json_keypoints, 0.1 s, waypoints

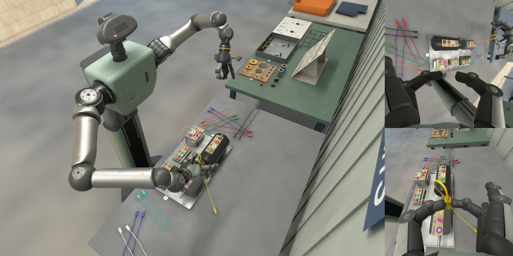R 559 -111 278, -5 83 -55, 100 6 0, 6, tips 0 -14 129, 23 78 145, 0 10 131, -23 77 145. L 424 329 414, 23 -52 -83, -7 -85 52, 22, tips 0 21 129, 23 -103 129, 0 -19 130, -23 -100 132. Base. Camera 905 -640 1247, -38 54 -75, 84 55 -4
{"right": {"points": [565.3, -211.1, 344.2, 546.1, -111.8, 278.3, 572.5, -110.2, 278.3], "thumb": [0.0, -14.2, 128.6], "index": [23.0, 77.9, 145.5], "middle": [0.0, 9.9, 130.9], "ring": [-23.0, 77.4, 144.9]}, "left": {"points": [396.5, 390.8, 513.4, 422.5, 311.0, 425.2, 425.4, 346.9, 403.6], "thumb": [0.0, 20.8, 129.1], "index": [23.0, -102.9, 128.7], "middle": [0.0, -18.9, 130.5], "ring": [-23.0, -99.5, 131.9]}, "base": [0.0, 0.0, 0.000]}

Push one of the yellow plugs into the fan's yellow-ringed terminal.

{"right": {"points": [542.9, -192.5, 286.7, 522.3, -91.1, 225.0, 542.3, -89.6, 224.0], "thumb": [0.0, -8.0, 125.5], "index": [23.0, 77.8, 145.5], "middle": [0.0, -1.1, 124.8], "ring": [-23.0, 79.0, 144.9]}, "left": {"points": [397.1, 391.5, 513.0, 423.0, 311.2, 425.1, 426.0, 348.0, 402.9], "thumb": [0.0, 20.9, 129.1], "index": [23.0, -102.4, 129.0], "middle": [0.0, -18.5, 130.6], "ring": [-23.0, -103.2, 128.3]}, "base": [-0.2, 0.6, 0.000]}
